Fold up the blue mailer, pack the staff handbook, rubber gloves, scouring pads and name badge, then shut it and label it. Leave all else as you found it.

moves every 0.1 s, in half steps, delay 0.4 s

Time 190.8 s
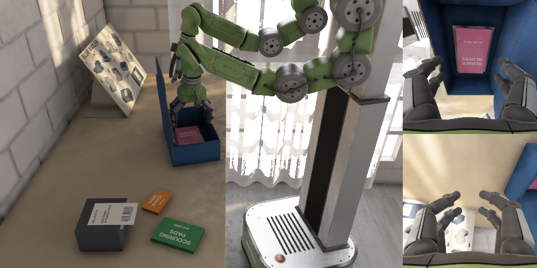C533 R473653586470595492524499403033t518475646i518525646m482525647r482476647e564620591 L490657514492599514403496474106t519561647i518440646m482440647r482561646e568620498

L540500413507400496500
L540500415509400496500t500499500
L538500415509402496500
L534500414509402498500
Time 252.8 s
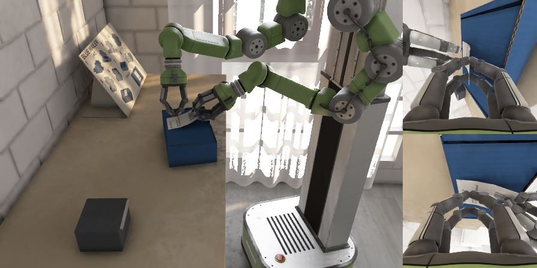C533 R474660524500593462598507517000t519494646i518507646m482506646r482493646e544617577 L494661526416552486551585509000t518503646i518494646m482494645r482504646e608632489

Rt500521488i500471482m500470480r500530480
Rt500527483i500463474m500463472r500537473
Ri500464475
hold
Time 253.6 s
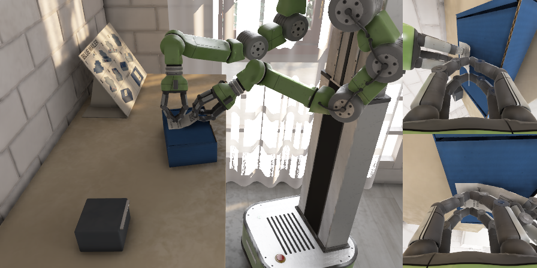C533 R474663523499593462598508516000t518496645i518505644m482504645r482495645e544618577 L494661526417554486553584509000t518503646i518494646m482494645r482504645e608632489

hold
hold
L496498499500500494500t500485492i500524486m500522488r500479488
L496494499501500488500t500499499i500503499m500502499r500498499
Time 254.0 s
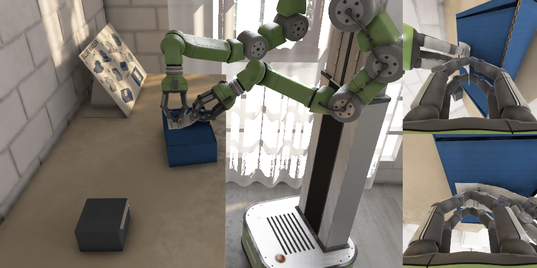C533 R474663523498593462598508516000t518496645i518505645m482504645r482495645e544618577 L494661526417554486553584509000t519503646i518494646m482494645r482504645e608632490

L498494500503500486500t500501500i500499500m500499500r500501500
L502496500502500490500t500501500i500499500m500499500r500501500
L522498503501500494500t500501500i500498500m500498500r500501500
L542498506t500502500i500498500m500498500r500502500
L538498505t500508499i500494500m500493500r500508499
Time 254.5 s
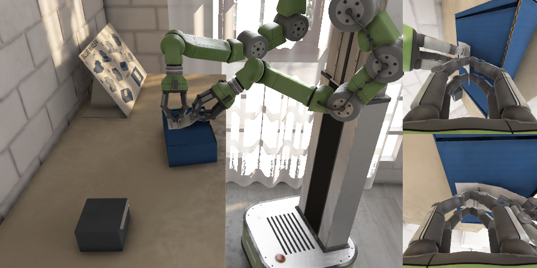C533 R474663523498593462598508516000t518496645i518505645m482504645r482495645e544618577 L493660526420559487558581509000t519505646i518493647m482493646r482505646e606631491

Lt500508499i500494500r500509500
Lt500507499m500496501r500509499
Lt500504499r500506499
R503520503 L506498501500500498500r500504499
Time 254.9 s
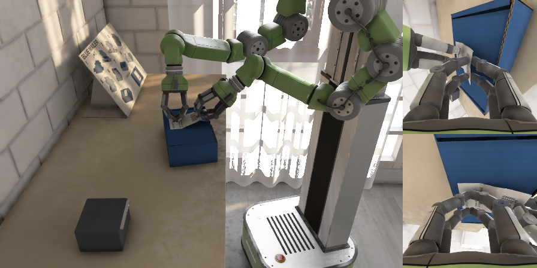C533 R474663523499593462598507516000t518497645i518505645m482504645r482495645e545618577 L498661526422562487561579510002t518509647i518491647m482491646r482508647e608630489

R503522503 L504498501501500486500t500501499r500501500
R503526503 L500498500502500474500t500498500r500498501
L494500500504500466500r500497501
L498498501506500468500t500497501r500497500
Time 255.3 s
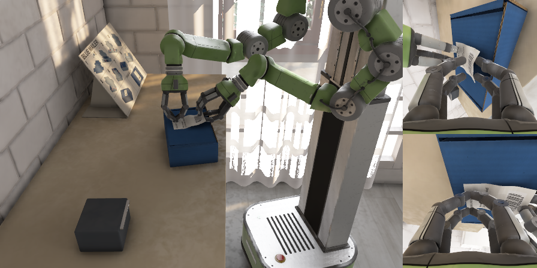C533 R474663523499593463598507516000t518497645i518505645m482504645r482495645e544618577 L499661526422562487561579510017t518518646i518485647m482485647r482518646e608630489

L535496507
L573496512500500498500
L568496509499500506500
L536494505499500506500
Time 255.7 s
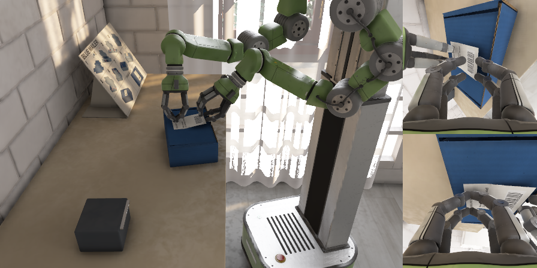C533 R474663523498593463598508516000t518496645i518505645m482504645r482495645e545618577 L499661527435575489574566512015t518516646i518485647m482485647r482516647e603628493

L510496502
L500500502
hold
hold
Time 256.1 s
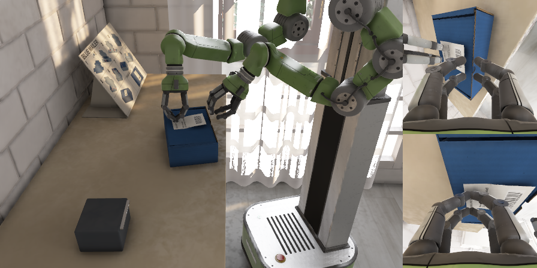C533 R474663523498593463598508516000t518496645i518505645m482504645r482495645e545618577 L512659529436576489575565512014t518515647i518485647m482485647r482515647e610626487

hold
hold
hold
L496502501
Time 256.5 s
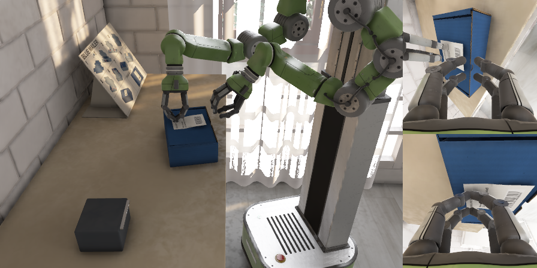C533 R474663523498593463598508516000t518496645i518505645m482504645r482495645e545618577 L512659529435576489575565512014t518515647i518485647m482485647r482515647e610626487

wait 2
L498502500
hold
R501516502503500497500 L501498488
R502500500509502498500 L506494467498498500500
R507494498520502501500t500526483 L510490443497498497500
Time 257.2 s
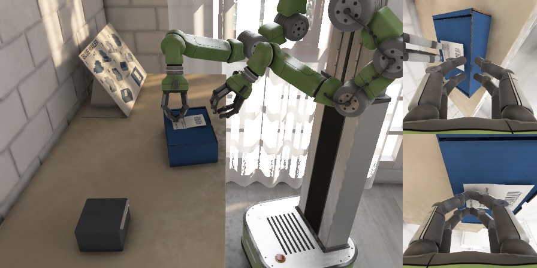C533 R474663523498593463598508516000t518496645i518505645m482504645r482495645e545618577 L512659529435576489575565512014t518515647i518485647m482485647r482515647e610626487

R514496493536502505500 L518486422495496497500
R517500490544504507500t500524485i500466477m500466477r500534478 L518478412493494496500
R517504492542504506500t500526483i500463473m500463473r500537474 L508474409493494494500
R509512496530502505500e495478470 L498470411494494492500
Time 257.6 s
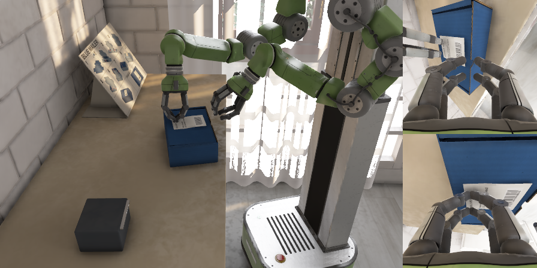C533 R475663523498596473599507516000t518496645i518505645m482504645r482495645e544617575 L513658520437576487575564512014t518515647i518485647m482485647r482515647e614625485

R502518499516500502500e498490485 L493470412492494492500
R500518502504500501500 L493472422492494492500
L495480439493494494500
R503510505 L495486462497496497500
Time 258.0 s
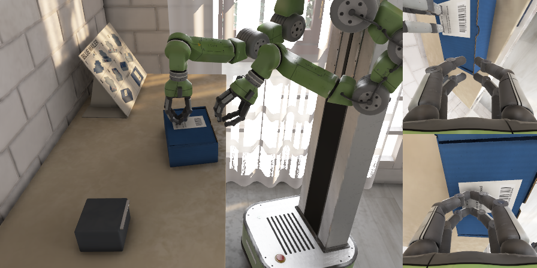C533 R477665522493600499599507515000t518496645i518505645m482504645r482495645e544612568 L515652500441579482578561512014t518515647i518485647m482485647r482515647e622622486

R503500505
R521494507
R549492510
R557498510
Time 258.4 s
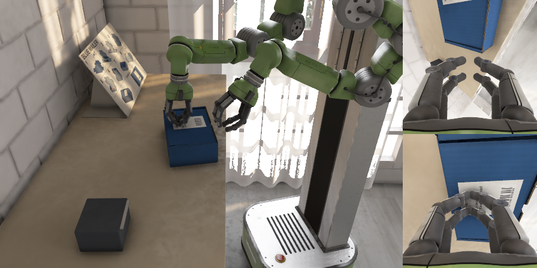C533 R477665522492600499598508516000t518496646i518505645m482504645r482495645e544612567 L514649489444580478580559513014t518515647i518485647m482485647r482515647e622620492

R539512508
R516516504 Le474560504
R504512501
R502506500
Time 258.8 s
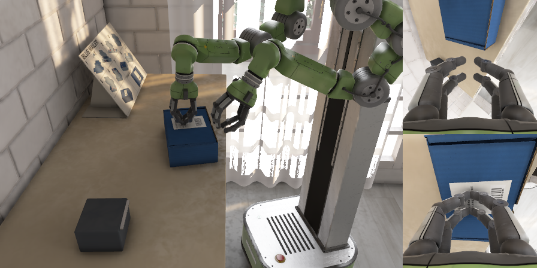C533 R484664524493600499599507515000t518496646i518505645m482504645r482495645e550614570 L513649489445580478580559513014t518515647i518485647m482485647r482515647e621620492

R504496501
R520490503
R549490508t500524485i500465477m500466476r500535477
R557500510t500525484i500464475m500464475r500536475
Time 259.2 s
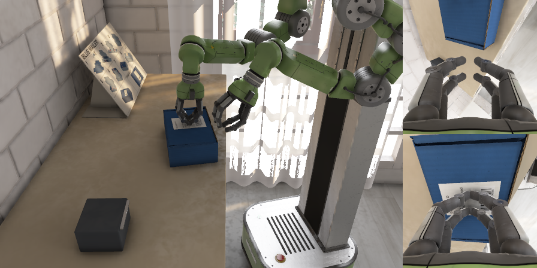C533 R486665524493600499599507516000t518496646i518505645m482504645r482495645e551614571 L514649489445580477580559513014t518515647i518485647m482485647r482515647e621620492

R539516508t500527483i500463473m500463473r500537473
R516518504
R504512501 Le474560504
hold
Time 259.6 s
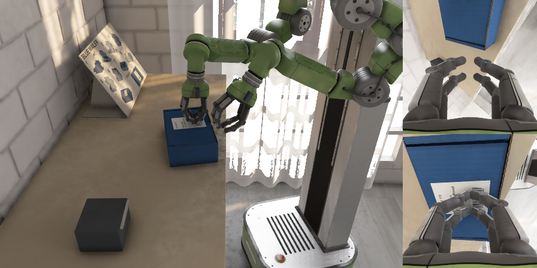C533 R495665525493600499598508516000t518496646i518505645m482504646r482495646e557616574 L514649489445580477580559513014t518515647i518485647m482485647r482515647e621620492

hold
hold
hold
hold
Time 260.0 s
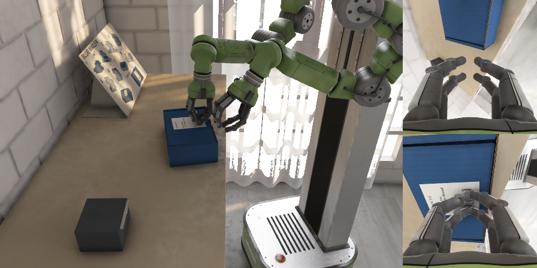C533 R495666526492600499598508515000t518496646i518505645m482504645r482495646e558616575 L514649489445580477580559513014t518515647i518485647m482485647r482515647e621620492

L502498500
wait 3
R502492500t500523485i500467477m500467477r500533477 Lt500505500i500495500m500495500r500505500
R501470504500500500500t500506494i500486491m500487491r500514491 Lt500511500i500490500m500489500r500510500
R491436527499500510500t500486500i500511500m500512500r500489500 Li500490500r500510500
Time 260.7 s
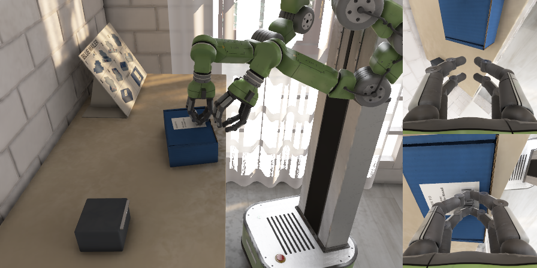C533 R495666526492600499598508515000t518496646i518505645m482504645r482495646e558616575 L514648489444580477580559513014t518515647i518485647m482485647r482515647e622620492

R486422556498500516500t500480501i500521501m500522501r500480501e524488529 Lm500493500
R475436584498500516500t500482502e518502534 Le500500500
R464462602499500510500e509510531 Le500498500
R456478609
R457482607501500504500r500498500
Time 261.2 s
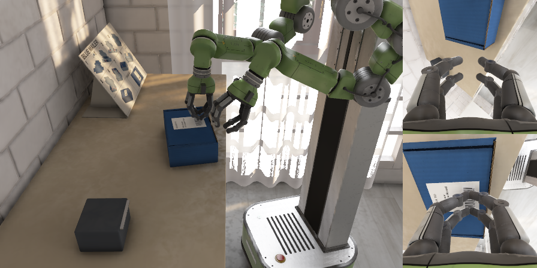C533 R493655531486599498598514515012t518484645i518513645m482513645r482487645e561614578 L514649489445580478580559513034t518525647i518475647m482475647r482525647e621620492

R463484588501500504500
R476488564
R487492534501500502500
R497496514
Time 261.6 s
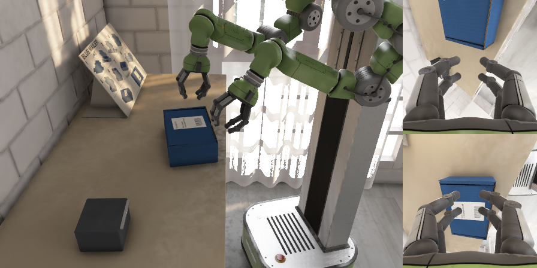C533 R486649550482598497597518515035t518474647i518526646m482526647r482475647e562615584 L514648489445580477580559513035t518526647i518474647m482474647r482526647e622620492

hold
hold
hold
hold
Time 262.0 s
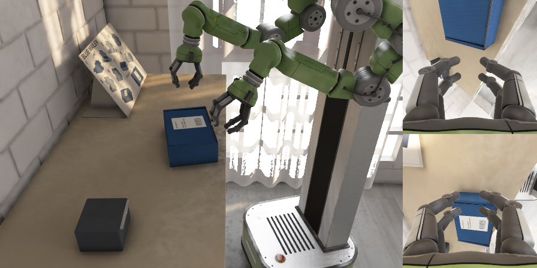C533 R481647561480598497597521516035t518474647i518526646m482526647r482474647e562614586 L514649489445580477580559513035t518526647i518474647m482474647r482526647e622620492

hold
hold
hold
hold
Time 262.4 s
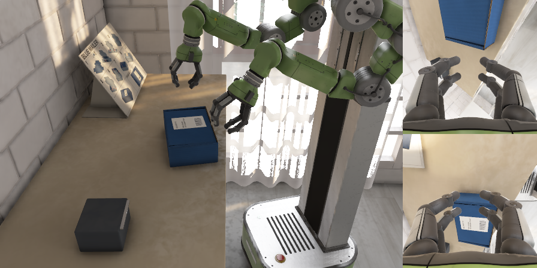C533 R481647561479598497597521516035t518474647i518526646m482526647r482474647e562614586 L514649489445580477580559513035t518526647i518474647m482474647r482526647e622620492

hold
hold
hold
hold
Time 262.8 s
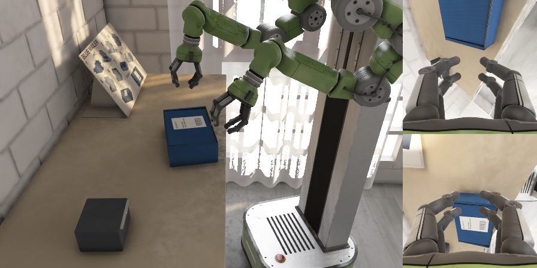C533 R481647561479598497597521516035t518474647i518526646m482526647r482474647e562614586 L514649489445580477580559513035t518526647i518474647m482474647r482526647e622620492

hold
hold
hold
hold
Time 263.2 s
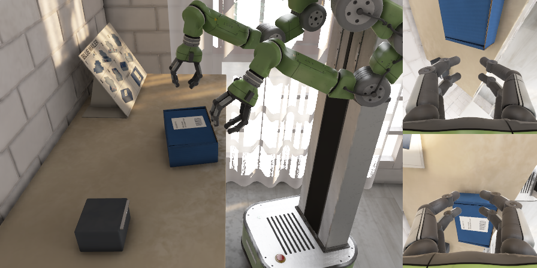C533 R481647561479598497597521516035t518474647i518526646m482526647r482474647e562614586 L514649489445580477580559513035t518526647i518474647m482474647r482526647e622620492

done
